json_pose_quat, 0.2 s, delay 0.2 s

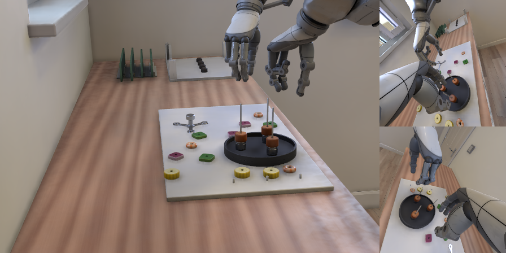R 597 -141 184, -2 0 -100, 55 84 -1, 39, tips 14 23 134, 26 78 136, 7 78 135, -11 43 71. L 527 9 183, 0 0 -100, -54 84 0, 39, tips 14 -23 135, 26 -78 135, 7 -79 135, -11 -43 72. Base. Camera 824 1085 473, -7 -94 -32, -100 8 -3
{"right": {"position": [0.597, -0.141, 0.184], "rotation": [0.008, -0.286, -0.958, 0.002], "gripper": 0.039, "thumb": [0.014, 0.023, 0.134], "index": [0.026, 0.078, 0.136], "middle": [0.007, 0.078, 0.135], "ring": [-0.011, 0.043, 0.071]}, "left": {"position": [0.527, 0.009, 0.183], "rotation": [0.001, -0.283, 0.959, 0.002], "gripper": 0.039, "thumb": [0.014, -0.023, 0.135], "index": [0.026, -0.078, 0.135], "middle": [0.007, -0.079, 0.135], "ring": [-0.011, -0.043, 0.072]}, "base": [0.000, 0.000, 0.000]}

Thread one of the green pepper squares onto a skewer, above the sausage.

{"right": {"position": [0.639, -0.201, 0.189], "rotation": [0.002, -0.180, -0.984, 0.000], "middle": [0.007, 0.078, 0.136], "ring": [-0.011, 0.043, 0.072]}, "left": {"position": [0.522, -0.089, 0.149], "rotation": [0.001, -0.219, 0.976, -0.001]}}
